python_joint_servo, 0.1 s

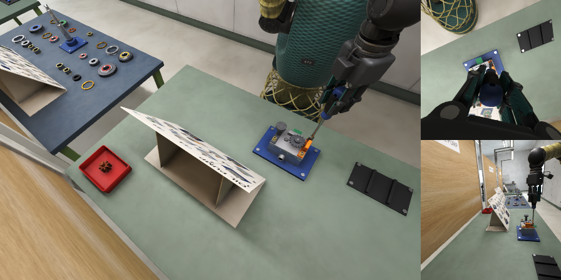R joints 152 4 43 86 -22 -76 94, 689 87 274, 0 1 -100, 76 65 1, 30. Torso joints 407. Base. Camera 1121 -19 674, -44 -29 -85, -43 90 -8
arm.servo_j([2.655, 0.073, 0.753, 1.495, -0.382, -1.332, 1.634])
arm.gripper.move(0.030)
torso.move(0.407)
base.move(0.000, 0.000, 0.000)

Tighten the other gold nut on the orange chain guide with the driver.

arm.servo_j([2.712, 0.000, 0.647, 1.495, -0.267, -1.305, 1.997])
arm.gripper.move(0.000)
